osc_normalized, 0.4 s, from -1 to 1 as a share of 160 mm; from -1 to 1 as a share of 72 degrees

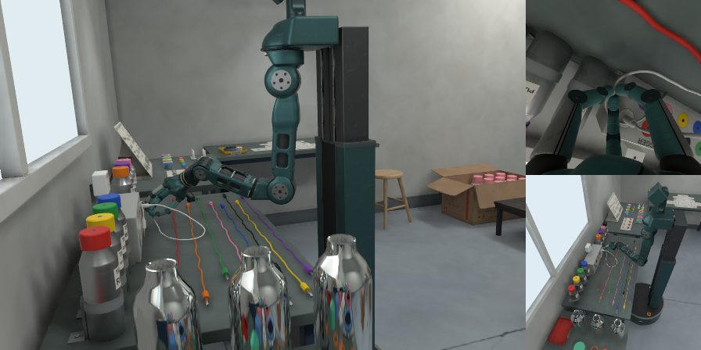R 515 -186 60, 81 -1 -59, 1 100 0, 4, tips 0 -8 152, 10 6 153, -9 5 152. Base. Camera 497 1277 447, -25 -95 -20, -96 26 -5

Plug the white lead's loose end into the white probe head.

[-0.020, -0.018, 0.267, -0.041, 0.067, 0.006, 1.00, 0.000, 0.000, 0.000, 0.000, 0.000, 0.000, 0.000, 0.000, 0.000, 0.000, 0.000, 0.000]
